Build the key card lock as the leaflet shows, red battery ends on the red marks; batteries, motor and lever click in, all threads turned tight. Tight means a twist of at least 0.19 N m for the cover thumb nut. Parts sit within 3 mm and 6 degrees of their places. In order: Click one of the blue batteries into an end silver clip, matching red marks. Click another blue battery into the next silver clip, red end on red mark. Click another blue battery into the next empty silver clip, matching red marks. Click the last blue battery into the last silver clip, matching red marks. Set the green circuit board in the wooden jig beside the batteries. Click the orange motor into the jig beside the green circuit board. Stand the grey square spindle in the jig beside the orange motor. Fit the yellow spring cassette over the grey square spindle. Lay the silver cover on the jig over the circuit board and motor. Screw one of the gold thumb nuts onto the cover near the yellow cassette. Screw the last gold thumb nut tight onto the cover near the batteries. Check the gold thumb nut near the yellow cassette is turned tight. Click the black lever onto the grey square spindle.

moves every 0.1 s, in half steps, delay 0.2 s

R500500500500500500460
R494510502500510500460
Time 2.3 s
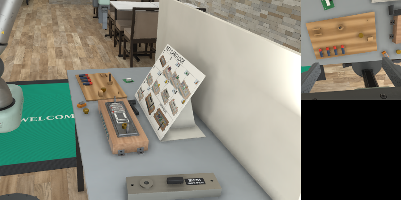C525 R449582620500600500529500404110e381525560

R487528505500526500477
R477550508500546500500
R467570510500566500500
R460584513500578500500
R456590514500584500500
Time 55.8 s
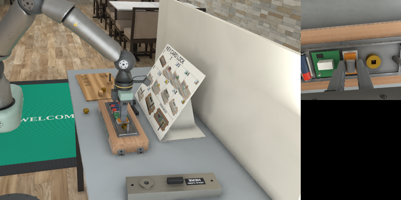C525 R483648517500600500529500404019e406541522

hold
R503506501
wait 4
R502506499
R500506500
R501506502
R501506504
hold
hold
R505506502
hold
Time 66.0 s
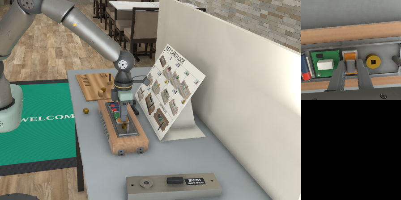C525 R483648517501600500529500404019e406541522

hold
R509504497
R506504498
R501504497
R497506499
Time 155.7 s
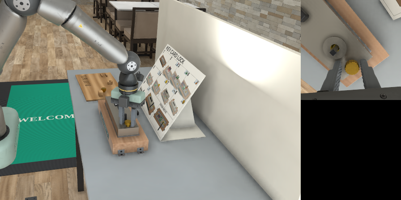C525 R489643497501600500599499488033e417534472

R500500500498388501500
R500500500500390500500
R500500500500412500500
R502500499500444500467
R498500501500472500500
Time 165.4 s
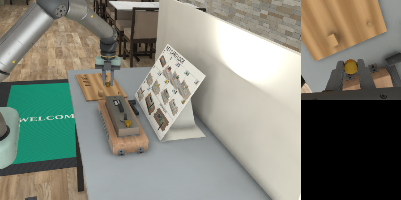C525 R461642586500600500599500513023e422543516

R524482436500406500500
R524482436500406500500
R523484434501406502500
R522488437501408502500e515504435
R520492444500416500500e514506439
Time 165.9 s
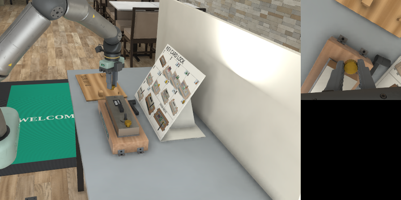C525 R468637566500600500543500590023e426540495

R515502458500438500500
R508510476500462500500
R503508490500482500500
hold
hold
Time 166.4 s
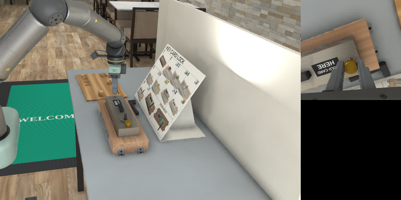C525 R471637556500600500494500600023e429542485

R502508499
R502516499
R500518500500502500500
R500512500
R500506500
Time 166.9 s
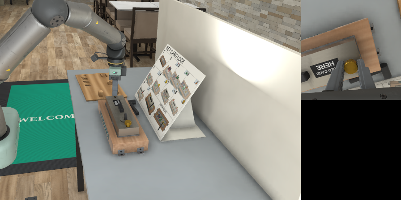C525 R471640556500600500494500600023e430543485

R502504499
hold
hold
R500500500
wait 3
R502502499500548500500
R502504499500596500500
R502504499498612501500
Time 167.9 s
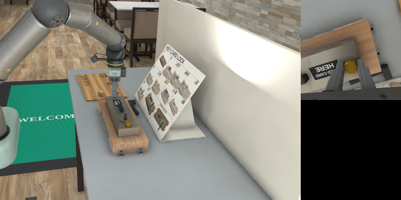C525 R471641556500600500509500600023e429542487

R502504499498614501500
R502504499499614498500
R502504499497614499500
R502504499498614501500
R502504499500612500500
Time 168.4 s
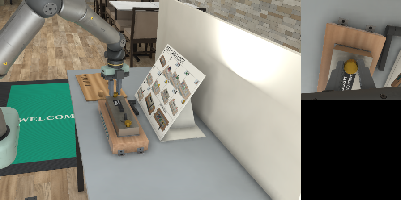C525 R471641556500600500592500538023e422537495

R502504499500612500500
R500504500500614500500
R500504500500614500500e486494520
R500504500500614500500
R500504500500614500500
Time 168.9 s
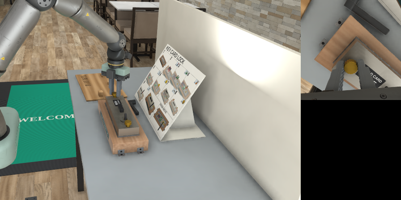C525 R471641556500600500577500436023e417534502

R500504500500612500500
R500504500500614500500
R500504500500614500500
R500504500500612500500
R500504500500614500500
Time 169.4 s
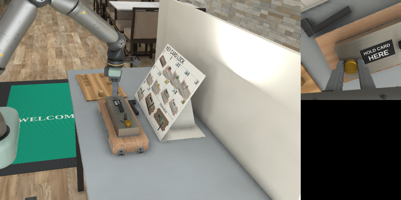C525 R472641556500600500479500402023e412533509

R500504500500614500500
R500504500500612500500
R500504500500612500500
R500504500500614500500
R500504500500614500500
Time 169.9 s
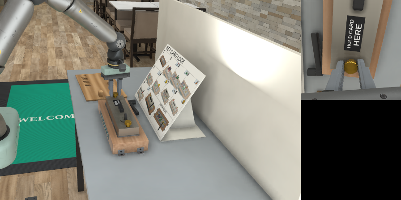C525 R471641556500600500407500462023e408533514

R500504500500606500500e490502519
R501504502500566500500
hold
hold
hold
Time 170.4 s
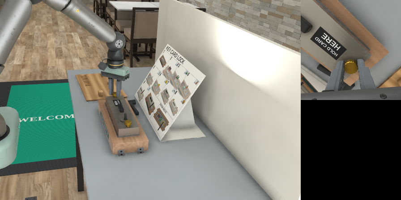C525 R471641556500600500410500543023e405533519

R500500500
hold
hold
hold
R500500500500500500510
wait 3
R500502500500482500500
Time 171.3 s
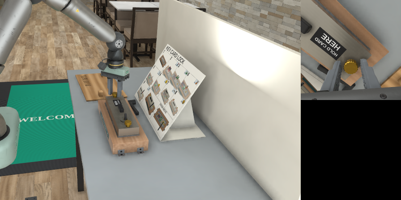C525 R471641556500600500410500543033e404533519

R503504501500440500500
R502504499500404500500
R500502500500392500500
R500500500500390500500
R500500500500390500500
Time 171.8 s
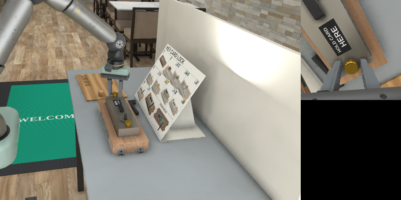C525 R471641556500600500400500493033e407533516

R500500500500390500500
R500500500500390500500
R501500502500390500500
R501500502500390500500
R500500500500390500500
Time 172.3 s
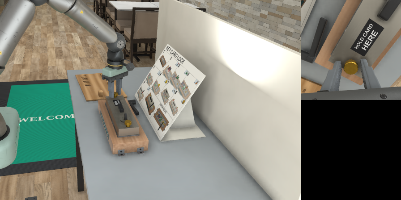C525 R471641556500600500458500409033e411533510

R500500500500392500500
R500500500500392500500e522506473
R500500500500390500500
R500500500500390500500
R498500501498390501500
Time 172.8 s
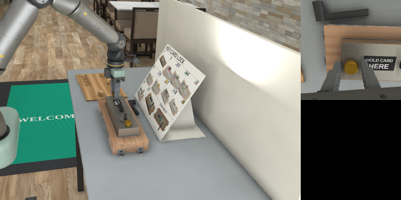C525 R472641556500600501559500419033e416534503

R500500500498390501500
R500500500500392500500
R499500498500390500500
R499502498500390500500
R500500500500390500500
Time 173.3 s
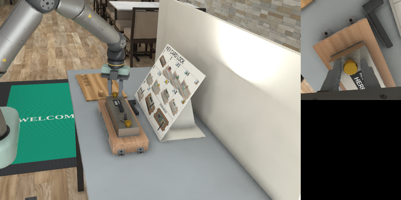C525 R471641556500600500599500512033e421536497

R500500500500390500500e526518467
R500500500500390500500
R500502500501392502500
R498500501500404500500
R500500500500434500500
